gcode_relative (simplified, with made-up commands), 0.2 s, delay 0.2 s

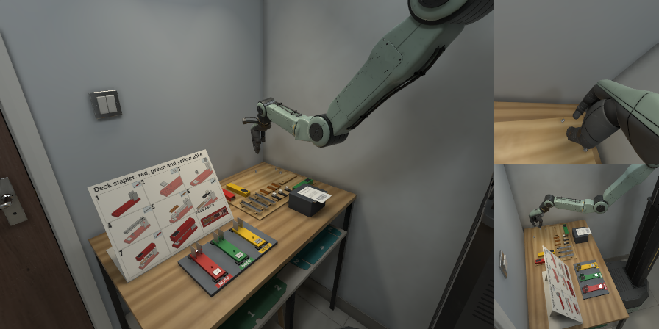R 772 -212 952, 2 2 -100, 82 -58 0, 9, tips 20 35 148, 21 75 149, 8 52 89, -13 48 80. Base. Camera -30 630 1383, 66 -63 -41, -70 -71 -2

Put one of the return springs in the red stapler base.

G91 G1 X15.8 Y-15.9 Z-2.6 A-0.5 B0.3 C1.6 S10.6
